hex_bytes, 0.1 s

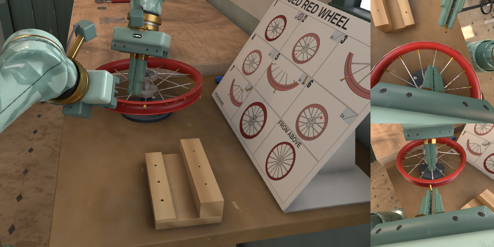R -132 308 601, 27 62 74, 96 -13 -24, 5. L -95 327 701, -13 91 -40, -95 0 31, 0. Base. Camera 406, 2 50 87, 100 -3 0

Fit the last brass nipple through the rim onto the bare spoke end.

7D47EB84681980F877FFF800800800800800800FF6800800800
